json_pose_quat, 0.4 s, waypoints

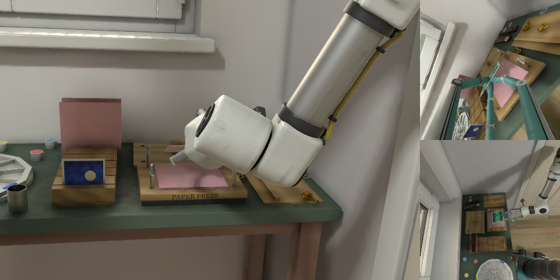R 372 -337 106, 91 20 -37, -37 -7 -93, 0, tips 0 -6 200, 5 5 200, -5 5 200. Base. Camera -451 -380 380, 95 2 -30, 4 -100 5
{"arm": {"position": [0.372, -0.337, 0.106], "rotation": [0.439, -0.641, 0.524, -0.349], "gripper": 0.000, "thumb": [0.000, -0.006, 0.200], "index": [0.005, 0.005, 0.200], "middle": [-0.005, 0.005, 0.200]}, "base": [0.000, 0.000, 0.000]}

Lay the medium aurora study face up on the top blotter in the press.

{"arm": {"position": [0.374, -0.337, 0.101], "rotation": [0.435, -0.647, 0.520, -0.349], "thumb": [0.000, 0.001, 0.198], "index": [0.000, 0.000, 0.197], "middle": [0.000, 0.000, 0.197]}}
